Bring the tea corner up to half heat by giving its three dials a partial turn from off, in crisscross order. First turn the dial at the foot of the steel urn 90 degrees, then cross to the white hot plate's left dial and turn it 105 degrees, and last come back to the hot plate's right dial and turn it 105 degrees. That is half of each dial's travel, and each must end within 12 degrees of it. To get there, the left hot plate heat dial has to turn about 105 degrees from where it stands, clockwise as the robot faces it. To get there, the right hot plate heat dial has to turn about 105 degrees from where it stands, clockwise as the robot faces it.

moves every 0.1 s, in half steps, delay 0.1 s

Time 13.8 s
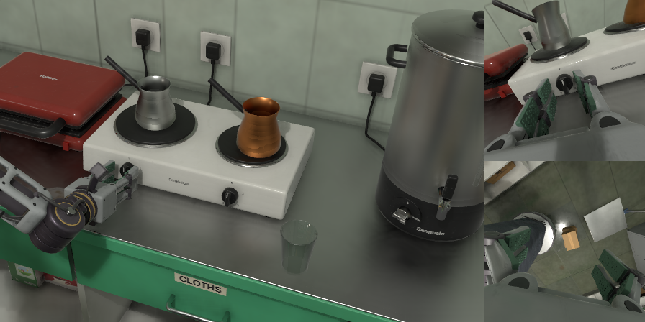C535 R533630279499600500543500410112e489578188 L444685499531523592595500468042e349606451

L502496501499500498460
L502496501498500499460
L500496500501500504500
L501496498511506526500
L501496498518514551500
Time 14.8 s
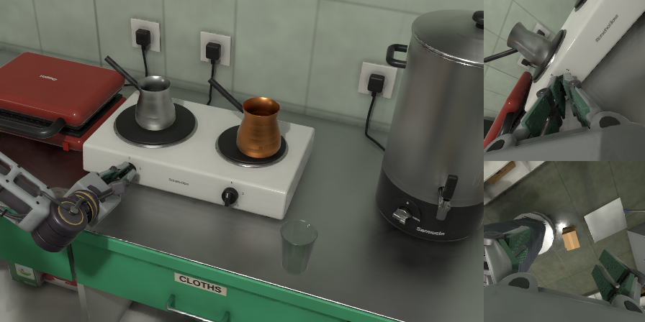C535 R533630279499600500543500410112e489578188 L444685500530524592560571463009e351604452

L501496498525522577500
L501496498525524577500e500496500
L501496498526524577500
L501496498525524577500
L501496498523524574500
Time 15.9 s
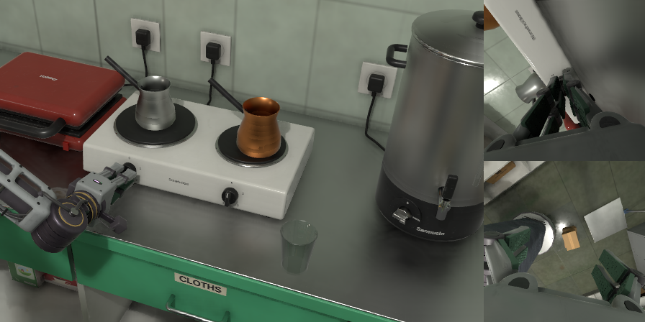C535 R533630279499600500543500410112e489577188 L444685500530523593468594487009e353603453

hold
hold
hold
hold
hold
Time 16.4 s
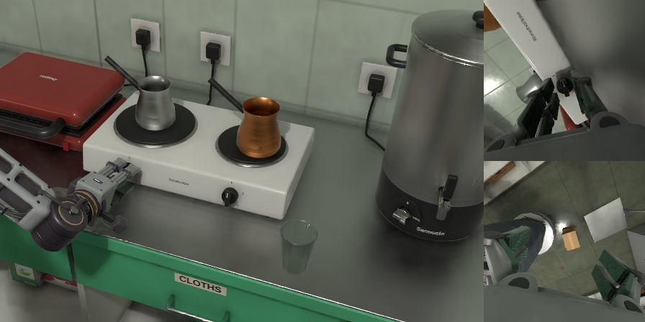C535 R533630279499600500543500410112e489578188 L444685500531523592468594487032e353602453

L497496497
L493494483
L487486460499500498500
L486480450486504491500
L497476461466508481500
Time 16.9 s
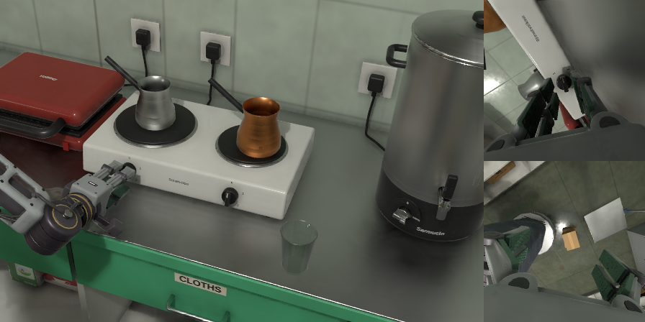C535 R533630279499600500543500410112e489578188 L442683493533527591471594483032e350599450

L508474480453510471500e460420452
L518476489447512461500e477414453
L525484493450512453500e485432462
L531490493454508446500
L539496489462502440500
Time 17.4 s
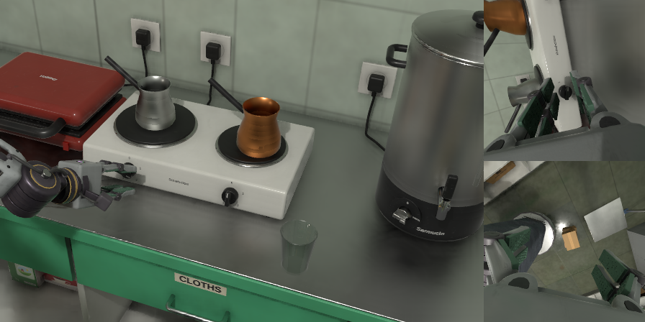C535 R533630278499600500543500410112e489578189 L447679490554547570500583444032e343583440

L551502484469492436500
L561506479476484436500
L571506474481478440500
L576506471484474445500
L573506472486470452500
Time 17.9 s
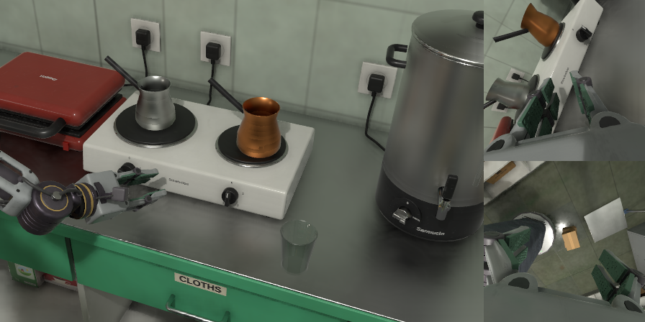C535 R533630279499600500543500410112e489578189 L464681484566528570549555432032e348602449

L569504473484468457500
L566504474485468462500
L566500474485468466500
L566500476485466468500
L565500478482464471500
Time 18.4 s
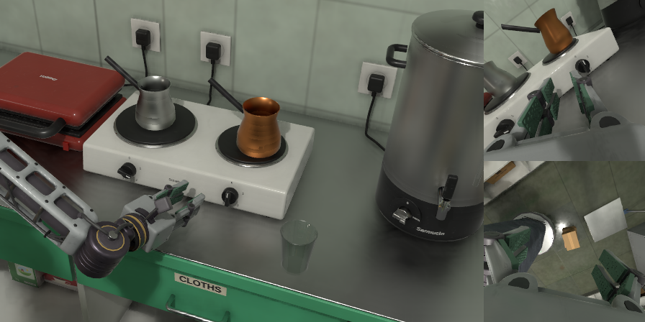C535 R533630279499600500543500410112e489578188 L481682478553518583579525444032e368617461

L567500481481462473500
L561502494484468478500
L550506513488476484500
L532506526492486491500
L516506528495494496500
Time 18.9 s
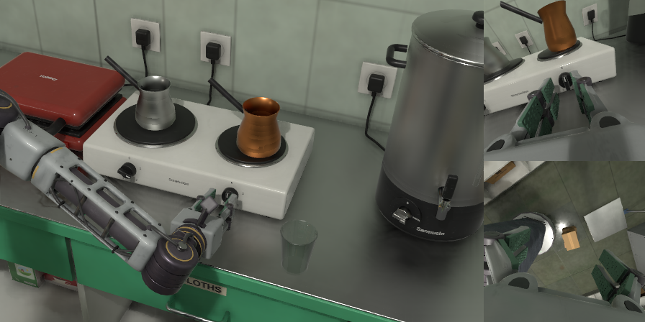C535 R534630278499600500543500410112e489578188 L497683477532522592594501467032e393630464

L504502520
hold
hold
hold
hold
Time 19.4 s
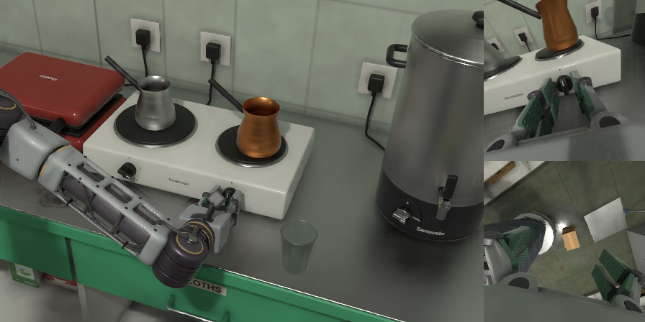C535 R533630278499600500543500410112e489578188 L499684481531523592595500468032e395630464

hold
hold
L496498501
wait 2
L498496499500500500468
hold
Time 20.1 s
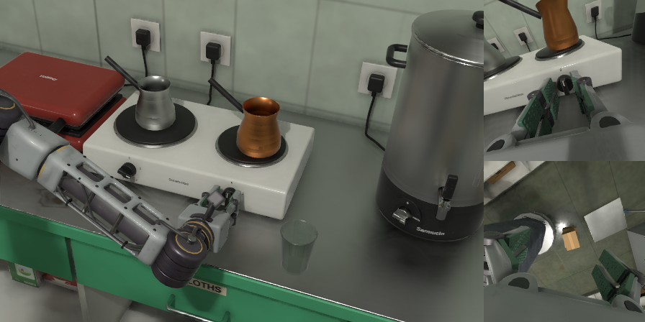C535 R533630278499600500543500410112e489578188 L498684481531523592595500468032e395630464

hold
hold
L496498499
L496498499506504514500
L496498499514510542500
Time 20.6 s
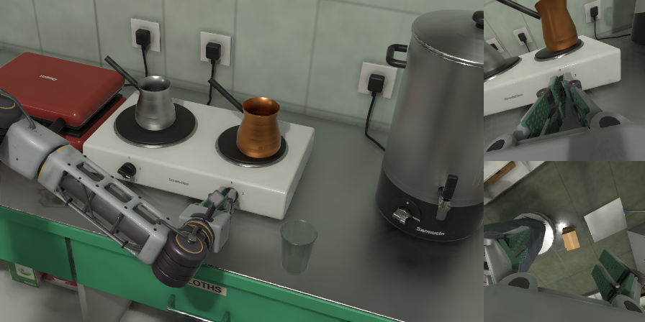C535 R534630278499600500543500410112e489578188 L499684481532524592594501467009e395630464

L496498499522516563500
L496498499525520575500
L496498501528522580500
L494498500527522582500
L494498500527522582500e512488502
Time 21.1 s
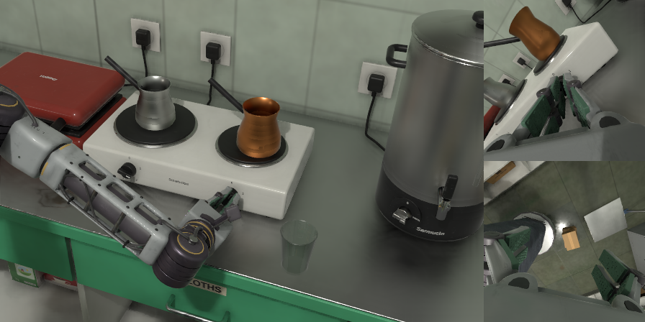C535 R534630278499600500543500410112e489578188 L499684481531523592569561461009e397628465

L494498500528522580500
L494498500528522580500
L494498500527522582500
L494498500527522582500
L494496500526522577500
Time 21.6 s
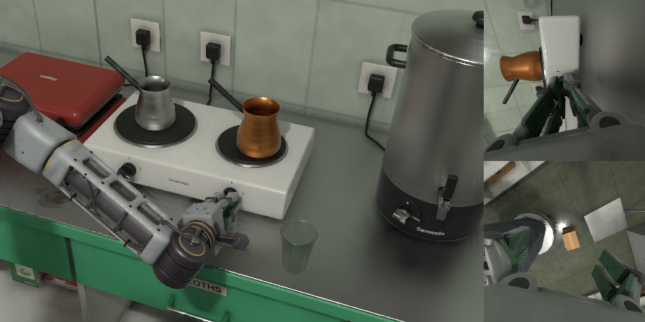C535 R534630278499600500543500410112e489578188 L499684481531523592508596473009e399626465

L494496500517516553500
hold
hold
hold
L494496500500500500529
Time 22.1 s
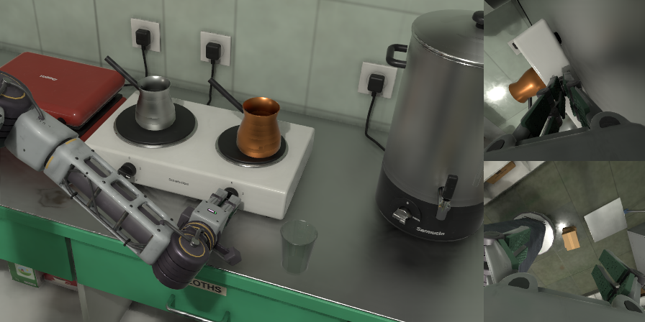C535 R534630278499600500543500410112e489578188 L499685481531523592469594487009e399625466

hold
hold
hold
hold
hold
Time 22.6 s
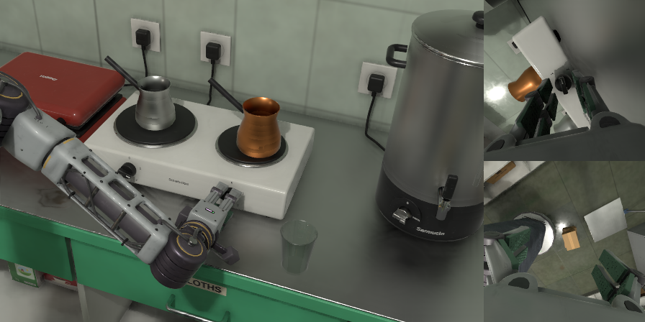C535 R533630279499600500543500410112e489578188 L498684481531523592469594487038e399625466

L499496498
hold
L495494490
L488490471
L480480448e506498500
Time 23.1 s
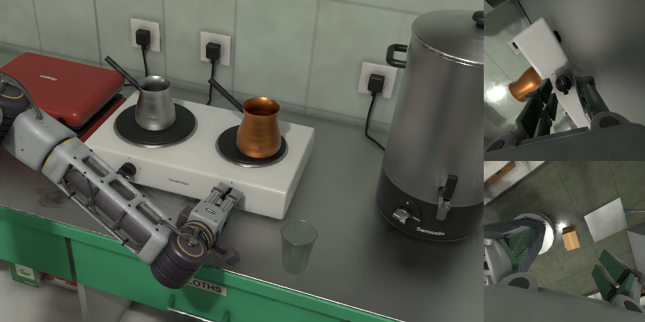C535 R533630278499600500543500410112e489578188 L498684479531523592469594487038e399625466

L475464425e510492501
L473452418e508492502
L475446425
L481450446502500501500
L490470472
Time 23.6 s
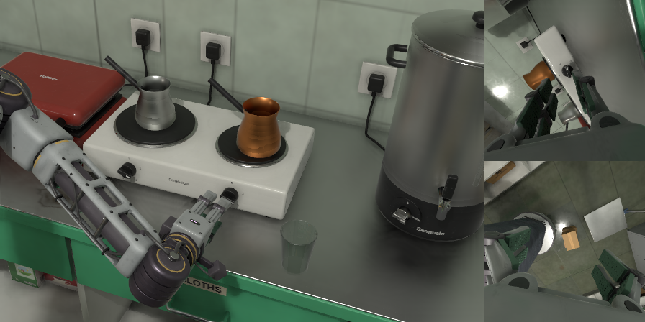C535 R533630278499600500543500410112e489578188 L492674461532523592469594487038e399623466

hold
L498498499
hold
hold
hold
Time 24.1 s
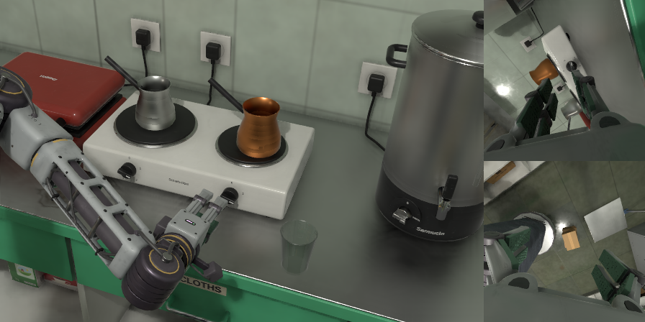C535 R534630278499600500543500410112e489578188 L491672459531523592469594487038e400623466

hold
hold
hold
hold
hold
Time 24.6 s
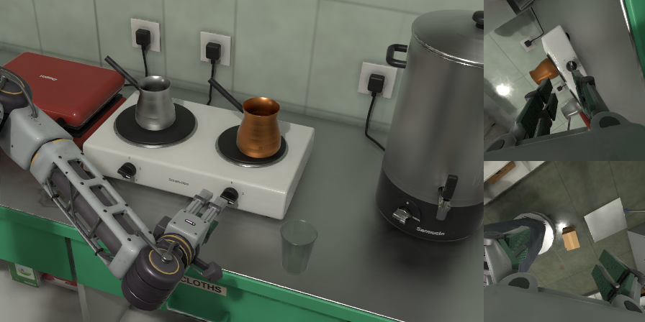C535 R533630278499600500543500410112e489578188 L491672459531523592469594487038e400623466

hold
hold
hold
hold
hold
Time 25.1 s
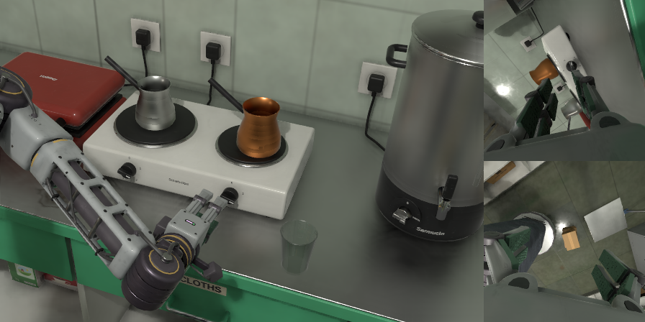C535 R533630278499600500543500410112e489578188 L491672459531523592469594487038e400623466

done
